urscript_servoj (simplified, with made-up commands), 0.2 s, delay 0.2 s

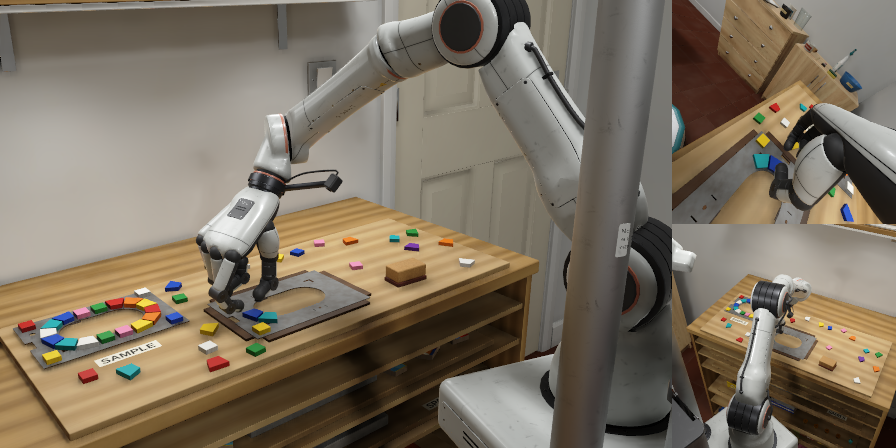R joints -28 31 93 20 77 -137, 489 373 38, 1 0 -100, -53 85 -1, 14, tips 24 42 154, 25 92 156, 9 63 94, -14 59 83, -31 58 75. Torso joints 447. Base. Camera -536 608 550, 88 -34 -33, -36 -93 -1
servoj([-0.4838, 0.5484, 1.6173, 0.3426, 1.3387, -2.3910])
rq_move(229)
set_thumb([0.024, 0.042, 0.154])
set_index([0.025, 0.092, 0.156])
set_middle([0.009, 0.063, 0.094])
set_ring([-0.014, 0.059, 0.083])
set_little([-0.031, 0.058, 0.075])
set_torso([0.447])
set_base([0.000, 0.000, 0.0000])

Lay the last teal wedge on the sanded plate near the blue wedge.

servoj([-0.6227, 0.5677, 1.5652, 0.3816, 1.2802, -2.2532])
rq_move(227)
set_thumb([0.024, 0.040, 0.155])
set_index([0.024, 0.092, 0.157])
set_middle([0.009, 0.062, 0.104])
set_ring([-0.014, 0.057, 0.094])
set_little([-0.030, 0.057, 0.081])
set_base([0.000, 0.000, -0.0001])
